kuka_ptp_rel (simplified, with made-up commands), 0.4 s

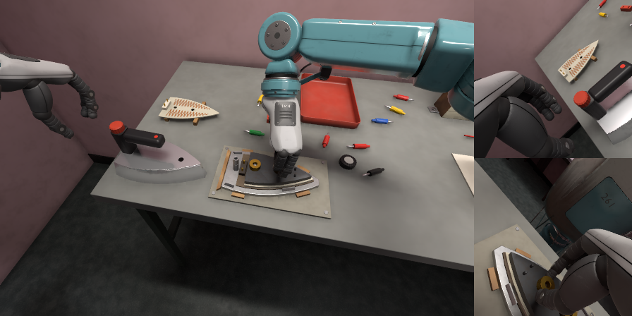R joints 111 24 -100 81 129 -99 -115, 473 -122 849, -1 1 -100, -99 13 1, 8, tips 16 30 124, 16 63 126, 7 45 63. L joints 100 63 -67 118 75 -76 34, 546 244 937, 0 0 -100, -94 35 0, 38, tips 15 -20 125, 24 -73 126, 7 -74 126. Torso joints 159. Base. Camera 213 -8 1204, 63 -7 -77, -10 -99 0

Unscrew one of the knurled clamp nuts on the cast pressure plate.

R: PTP_REL {A1 0.40, A2 0.58, A3 0.14, A4 0.84, A5 0.14, A6 0.61, A7 1.09}
R: GRIP(10.4)
R: SET_thumb({thumb_x -1.4, thumb_y -16.2, thumb_z 4.1})
R: SET_index({index_x -2.7, index_y 18.0, index_z 5.2})
L: PTP_REL {A1 0.03, A2 -0.02, A3 0.01, A4 0.04, A5 -0.01, A6 -0.04, A7 0.05}
